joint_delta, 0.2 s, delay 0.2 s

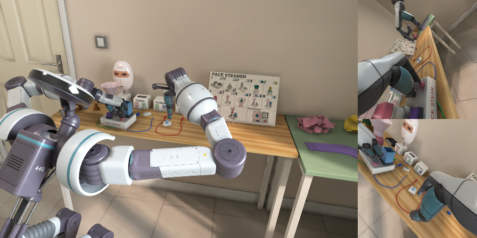R joints 141 67 -68 123 94 -79 25, 656 -215 146, 0 0 -100, 82 57 0, 36, tips 21 19 153, 21 97 155, 9 54 93. L joints -36 119 99 143 66 -59 30, 605 67 78, 42 -3 -91, -49 84 -25, 0, tips 16 -49 152, 25 -67 156, 9 -54 90. Torso joints 145. Base. Camera -417 -834 722, 79 41 -44, 47 -88 3

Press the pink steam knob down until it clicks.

R489480498474498511488485t500511500i501490500m500500500 L516504500490527499491500t507477493i505526489m500500495 B500500500
